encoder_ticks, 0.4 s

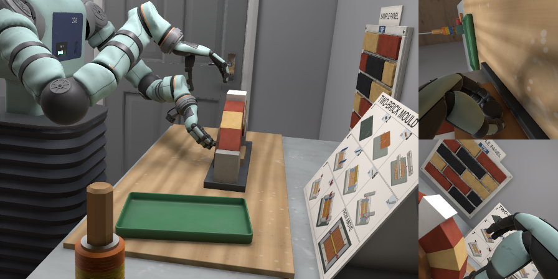R joints 49 42 -27 125 63 -114 91, 513 -149 1113, 33 6 -94, 94 4 34, 74, tips 13 -4 104, 18 82 106, 3 82 105. L joints 42 22 -50 100 38 -57 -21, 514 -39 928, 75 0 -66, 0 100 0, 23, tips 13 -20 104, 18 -56 105, 4 -55 106. Torso joints 304. Base. Camera 649 -1187 1268, -11 95 -27, 99 14 6
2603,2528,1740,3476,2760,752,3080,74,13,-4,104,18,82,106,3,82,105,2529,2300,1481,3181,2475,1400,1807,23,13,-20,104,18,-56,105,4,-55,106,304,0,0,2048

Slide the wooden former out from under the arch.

2604,2528,1740,3475,2759,752,3080,73,13,-4,104,18,82,105,3,82,105,2490,2301,1477,3249,2446,1354,1841,7,14,-33,101,18,-49,103,4,-50,104,304,0,0,2048
